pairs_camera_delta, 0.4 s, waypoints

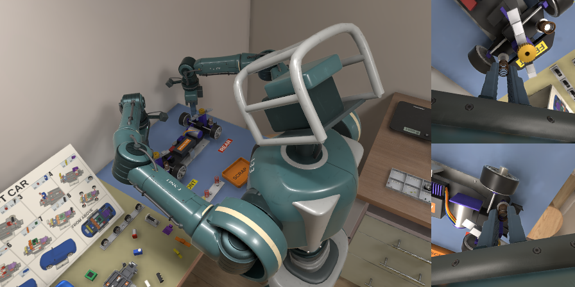R -91 -135 1327, 5 71 70, -4 -70 72, 15. L -249 22 1143, 4 71 71, 4 70 -71, 15. Base. Camera 938, -4 -71 -70

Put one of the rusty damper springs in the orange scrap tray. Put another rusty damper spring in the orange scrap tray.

R: position x=+0 y=+0 z=+0 grip=-14 | L: position x=+45 y=-27 z=-31 rotation rx=+0.3 ry=+3.7 rz=+3.6 grip=-14
